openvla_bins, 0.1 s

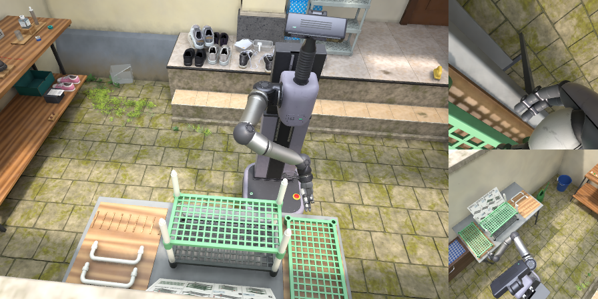R 360 251 1321, 3 90 -44, 31 41 86, 40, tips 13 13 105, 20 66 105, 5 65 105, -8 34 55. Base. Camera 1196, 2 -67 -74

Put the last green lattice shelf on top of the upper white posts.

128 128 128 128 128 128 124 128 128 128 128 128 128 128 128 128 128 128 128 128 128 128
